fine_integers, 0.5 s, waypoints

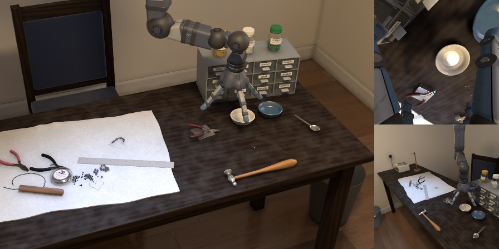R -211 154 69, 1 -2 -100, 1 100 -2, 150, tips 0 -113 127, 110 0 133, 0 114 129, -110 0 133. Base. Camera 555 1630 1202, -30 -74 -60, -93 36 2
-21058,15361,6872,88,31280,-334,15010,0,-11313,12677,10982,-9,13333,-14,11433,12856,-10979,-1,13336,0,0,0

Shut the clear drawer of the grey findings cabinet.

-21151,15005,6626,-174,31200,-402,15010,0,-11455,12601,11444,-9,12865,-17,11417,12888,-11390,-1,12913,-7,-5,0
